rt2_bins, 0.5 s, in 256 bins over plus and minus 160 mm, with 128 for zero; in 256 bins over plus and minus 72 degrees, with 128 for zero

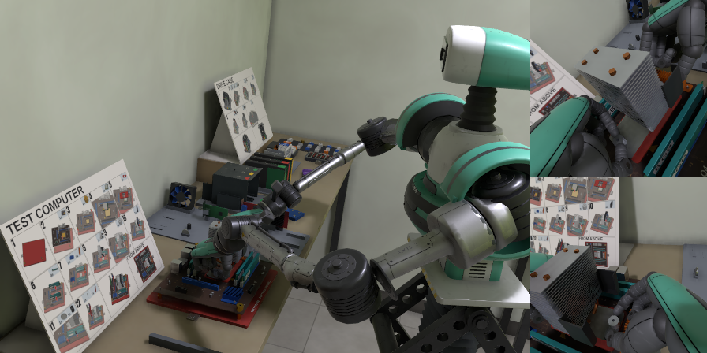R 490 -199 878, 16 69 -70, 98 -20 2, 10, tips 15 29 124, 15 64 125, 6 43 75, -10 40 66, -22 40 59. L 518 -95 863, -8 -12 -99, -73 68 -3, 3, tips 19 -34 107, 18 -60 108, 7 -44 63, -10 -42 57, -22 -41 52. Base. Camera 434 1057 1565, -1 -94 -35, -99 -3 10

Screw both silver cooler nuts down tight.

0 128 128 128 128 128 128 229 128 128 128 128 128 128 128 128 128 128 128 128 128 128 128 127 128 128 128 129 170 240 127 147 139 124 110 139 128 129 129 129 129 128 128 128 129 128 128 128
